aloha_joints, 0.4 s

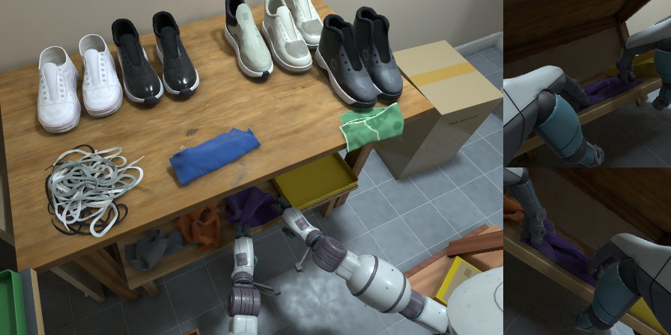R joints 48 12 -33 108 -32 -44 45, 777 -1 355, 55 6 -83, 83 8 55, 71, tips 21 12 153, 30 104 154, 5 104 155. L joints 41 30 -20 111 11 -22 30, 748 143 353, 50 -35 -79, -82 12 -57, 82, tips 21 -6 153, 30 -109 155, 6 -109 154. Torso joints 90. Base. Camera 342 345 1495, 50 -25 -83, -43 -90 1
[0.710, 0.530, -0.351, 1.938, 0.186, -0.378, 0.519, 0.69, 0.021, -0.006, 0.153, 0.030, -0.109, 0.155, 0.006, -0.109, 0.154, 0.841, 0.215, -0.575, 1.884, -0.551, -0.762, 0.794, 0.60, 0.021, 0.012, 0.153, 0.030, 0.104, 0.154, 0.005, 0.104, 0.155, 0.090, 0.000, 0.000, 0.000]

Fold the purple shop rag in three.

[0.713, 0.531, -0.356, 1.933, 0.193, -0.391, 0.523, 0.57, 0.021, -0.006, 0.153, 0.030, -0.109, 0.155, 0.006, -0.099, 0.154, 0.838, 0.213, -0.573, 1.875, -0.554, -0.752, 0.797, 0.60, 0.021, 0.012, 0.153, 0.030, 0.104, 0.154, 0.005, 0.104, 0.155, 0.090, 0.000, 0.000, 0.000]
